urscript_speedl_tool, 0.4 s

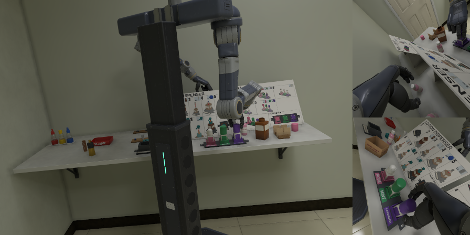R 286 436 1434, 1 100 1, -60 0 80, 47, tips 15 16 124, 24 78 126, 6 78 125, -10 40 66, -22 39 60. L 151 308 1779, 1 100 1, -99 0 11, 50, tips 16 -14 124, 24 -79 125, 6 -79 125, -10 -40 66, -21 -39 60. Base. Camera 532, -3 24 97, 99 12 0

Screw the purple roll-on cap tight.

speedl(in_tool([0.000, -0.001, -0.002, -0.01, 0.01, -0.49]), a=5) # right
rq_move(164) # right
set_thumb([0.000, 0.016, 0.000]) # right
set_index([-0.001, -0.021, 0.000]) # right
set_middle([0.000, -0.018, 0.000]) # right
set_ring([0.000, 0.000, 0.000]) # right
set_little([0.000, 0.000, 0.000]) # right
speedl(in_tool([0.000, 0.000, 0.000, 0.00, 0.00, 0.00]), a=5) # left
rq_move(122) # left
set_thumb([0.000, 0.000, 0.000]) # left
set_index([0.000, 0.000, 0.000]) # left
set_middle([0.000, 0.000, 0.000]) # left
set_ring([0.000, 0.000, 0.000]) # left
set_little([0.000, 0.000, 0.000]) # left
set_base([0.000, 0.000, 0.000])
